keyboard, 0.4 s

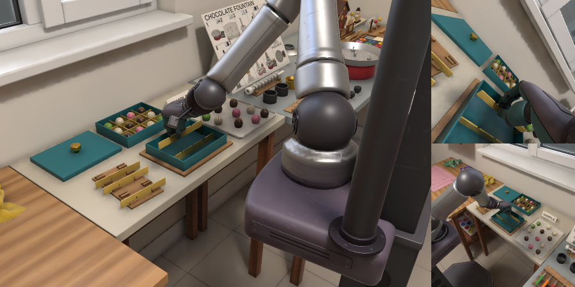R -102 616 1053, 1 96 28, -77 -17 62, 0, tips 15 43 124, 23 52 125, 6 53 125, -10 38 59, -20 38 54. Camera 1430, 1 52 85, 100 -2 0

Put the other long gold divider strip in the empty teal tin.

> a1 f10 s1
